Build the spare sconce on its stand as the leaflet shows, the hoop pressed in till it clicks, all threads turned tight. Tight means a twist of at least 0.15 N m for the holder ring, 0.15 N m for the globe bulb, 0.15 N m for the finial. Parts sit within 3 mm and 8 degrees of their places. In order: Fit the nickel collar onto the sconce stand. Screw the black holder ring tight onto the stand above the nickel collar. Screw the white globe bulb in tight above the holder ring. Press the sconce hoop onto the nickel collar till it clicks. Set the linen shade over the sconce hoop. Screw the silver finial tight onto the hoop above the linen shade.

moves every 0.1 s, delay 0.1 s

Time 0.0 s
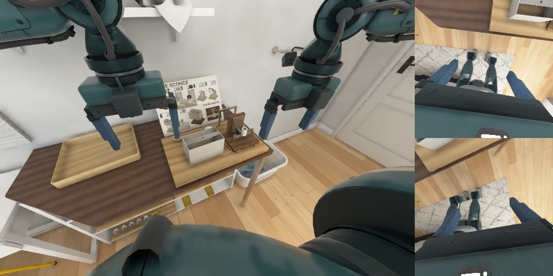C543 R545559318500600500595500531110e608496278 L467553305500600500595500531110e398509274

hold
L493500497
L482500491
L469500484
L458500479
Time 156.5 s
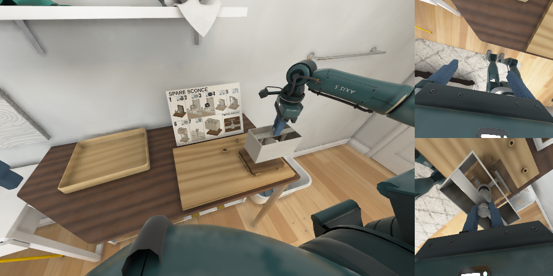C543 R564591356500600500518500598024e613540300 L407553276500600500595500530110e365529221

R500500501500510500500
R500500501500517500500
R500500501501513500500
hold
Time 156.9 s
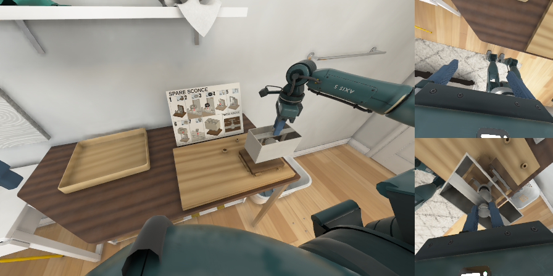C543 R564591356500600500532500595024e613540300 L407553276500600500595500530110e365529221

R501500501500502500500
hold
hold
R501500501500509500500
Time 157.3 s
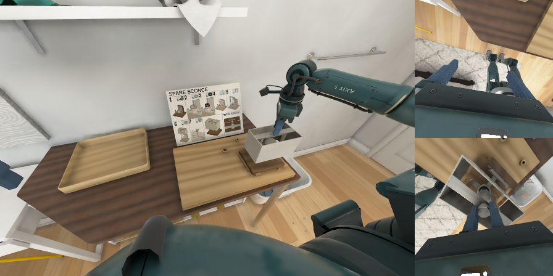C543 R564591356500600500534500594024e613540300 L407553276500600500595500530110e365529221

R501500501500516500500
R500500501500513500500
hold
hold
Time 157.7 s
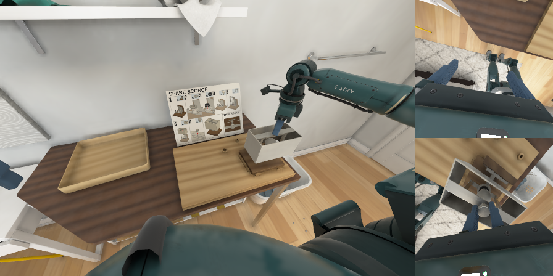C543 R564591356500600500548500588024e613540300 L407553276500600500595500530110e365529221

R500500501500493500512
R500500501500484500500e500497499
R500500501500471500500
R500500500501461500500
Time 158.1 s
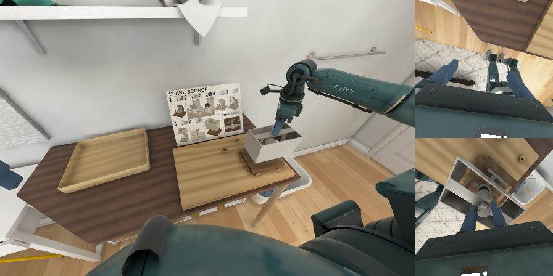C543 R564591356500600500533500594036e613539300 L407553276500600500595500530110e365529220

R500500499500456500500
R500500500500455500500
R500500500500455500500
R500500500500456500500
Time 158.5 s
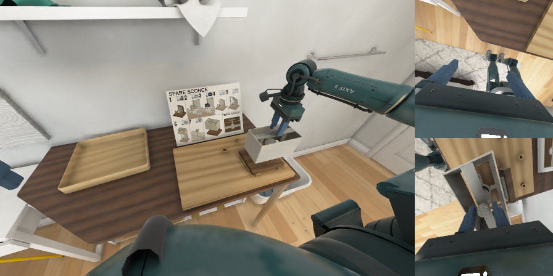C543 R564591356500600500468500595036e613540300 L407553276500600500595500530110e365529220

R500500500500456500500
R500500500500455500500e500497499
R500500500500455500500
R500500500501459500500
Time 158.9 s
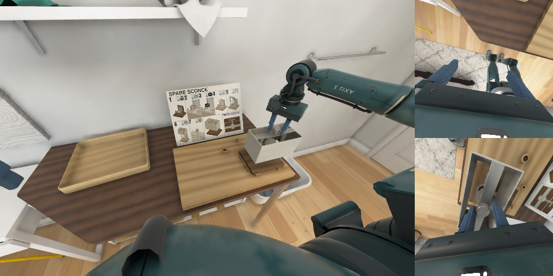C543 R564591356500600500416500554036e613540300 L407553276500600500595500530110e365529220

R500501500500474500500
R500500500
R500500500500499500500
hold
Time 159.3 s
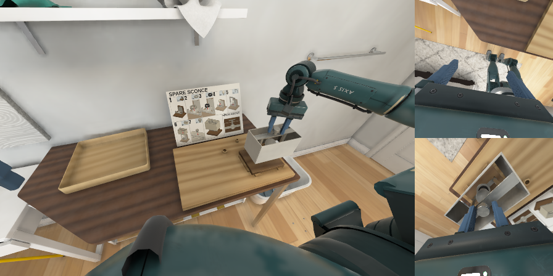C543 R564591356500600500403500525036e613540300 L407554276500600500595500530110e365529220

R500500500500500500478
hold
hold
hold
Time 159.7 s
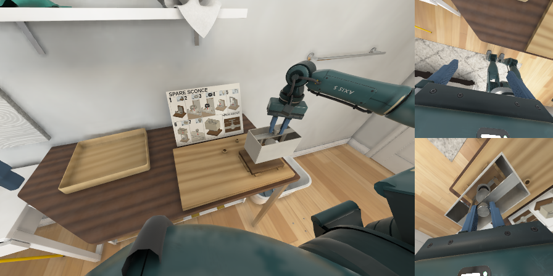C543 R564591356500600500403500525024e613540300 L407553276500600500595500530110e365529220

R499500500500503500500
R499500500500519500500
R499500500500536501500
R499500500500544501500
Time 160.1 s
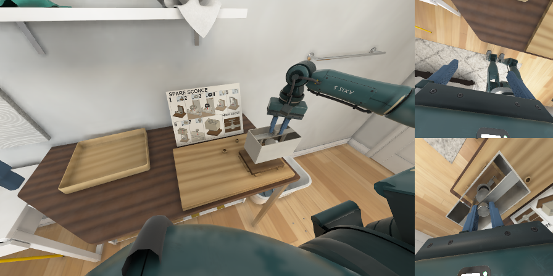C543 R564591356501600500409500542025e613540300 L407553276500600500595500530110e365529220

R499500500500547500500
R499500501500547500500
R499500501500547500500e499497499
R499500501500546500500
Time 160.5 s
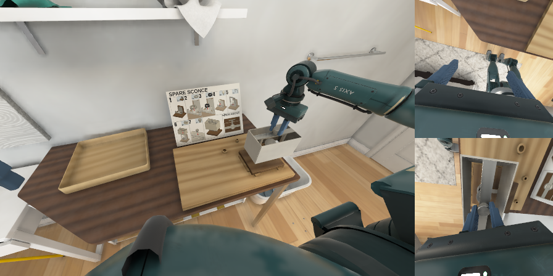C543 R564591356500600500455500589025e613540300 L407553276500600500595500530110e365529220

R499500501500544500500
R499500501500528500500
R499500501501511500500
hold
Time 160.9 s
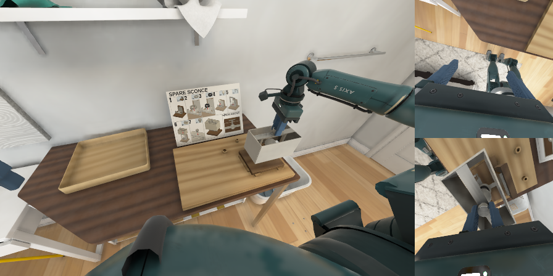C543 R564591356500600500502500600024e613540300 L407553276500600500595500530110e365529220

hold
R500500502500510501500
R500500502500518501500
R500500501501514500500
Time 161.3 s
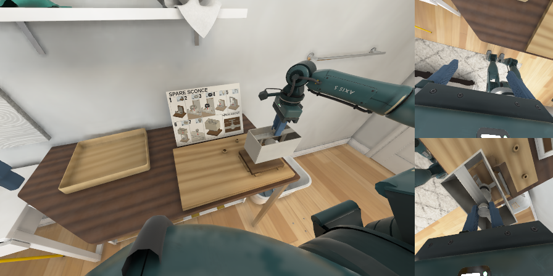C543 R564591356500600499511501599024e613540300 L407553276500600500595500530110e365529220

hold
hold
R500500502500502500516
hold
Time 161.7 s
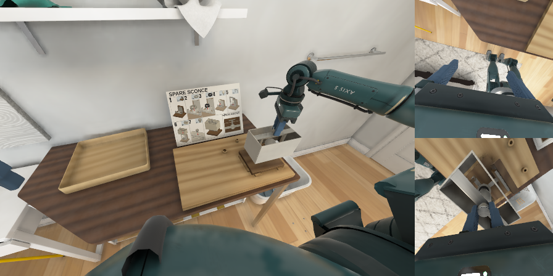C543 R564591356500600500518500598025e613540300 L407553276500600500595500530110e365529220

hold
hold
R500498499
R500490499
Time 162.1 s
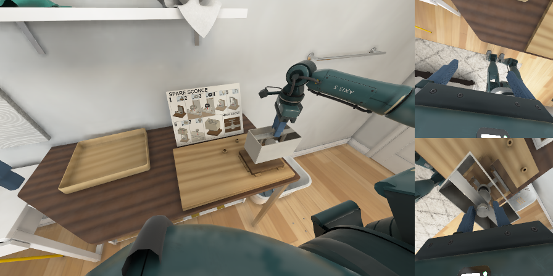C543 R564591356500600500520500598040e613540300 L407553276500600500595500530110e365529220

R500479498
R502471490
R506469480
R511473466
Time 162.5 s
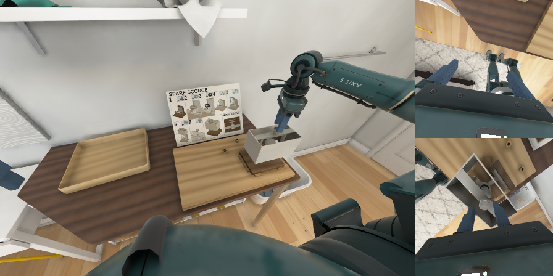C543 R565581353500600500520500598040e615538297 L407554276500600500595500530110e365529220

R513479456
R513484456
R511487463
R507491474
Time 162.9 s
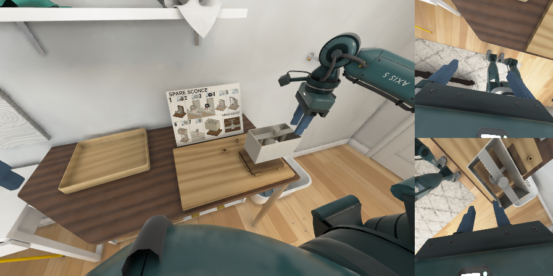C543 R570572336500600501520499598040e622539284 L407553276500600500595500530110e365529220

R504495484
R502497492499499500500
R501499497
hold
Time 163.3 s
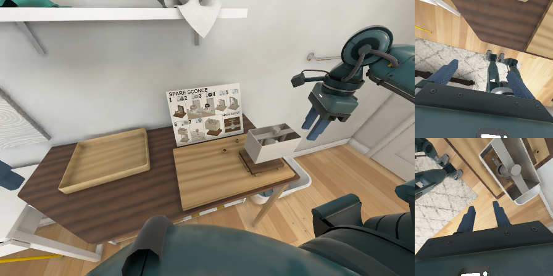C543 R572570330500600500519500598040e623540281 L407554276500600500595500530110e365529220

hold
hold
hold
hold
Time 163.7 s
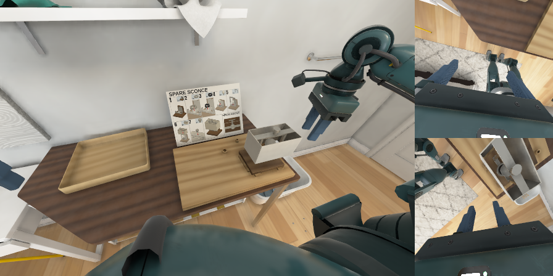C543 R572570330500600500519500598040e623540281 L407554276500600500595500530110e365529220

hold
hold
hold
hold
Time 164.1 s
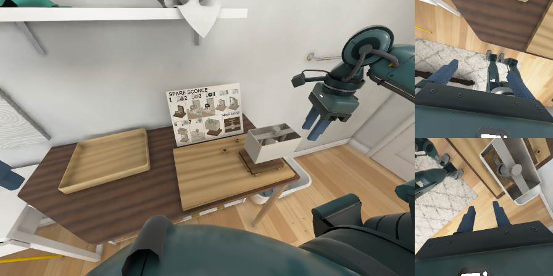C543 R572570330500600500519500598040e623540281 L407554276500600500595500530110e365529220

done
